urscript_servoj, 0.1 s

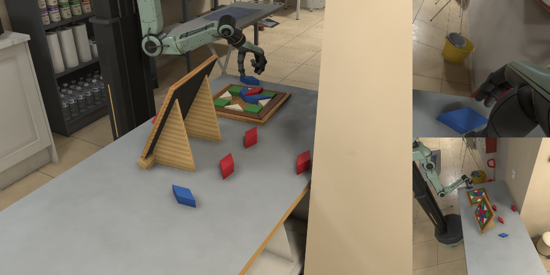R joints -15 -5 117 25 -84 -42, 445 204 58, 0 0 -100, 49 87 0, 56, tips 19 19 149, 31 93 150, 8 94 150, -14 48 79. Torso joints 712. Base. Camera 1323 -1398 755, -51 71 -49, 83 56 -5
servoj([-0.2653, -0.0900, 2.0346, 0.4447, -1.4685, -0.7365])
rq_move(131)
set_thumb([0.019, 0.019, 0.149])
set_index([0.031, 0.093, 0.150])
set_middle([0.008, 0.094, 0.150])
set_ring([-0.014, 0.048, 0.079])
set_torso([0.712])
set_base([0.000, 0.000, 0.0000])

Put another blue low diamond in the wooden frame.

servoj([-0.2604, -0.0896, 2.0297, 0.4595, -1.4764, -0.7541])
set_index([0.031, 0.094, 0.150])
set_base([0.000, 0.000, -0.0003])
